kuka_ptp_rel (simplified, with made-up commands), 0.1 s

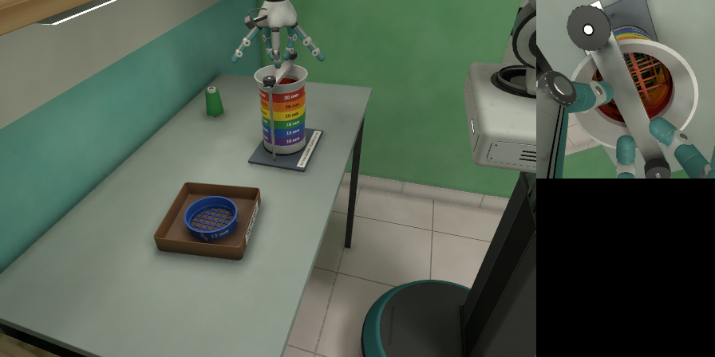R joints 9 28 90 0 61 69, 631 -87 295, 0 0 -100, 22 -98 0, 44, tips 0 -30 147, 112 -37 129, 18 25 147, -17 24 147, -113 -36 130. Torso joints 866. Camera 317 868 671, 29 -74 -61, -95 -32 -6

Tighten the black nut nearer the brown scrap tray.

PTP_REL {A1 -1.81, A2 -0.26, A3 0.47, A4 0.18, A5 -0.33, A6 -1.72}
GRIP(44.7)
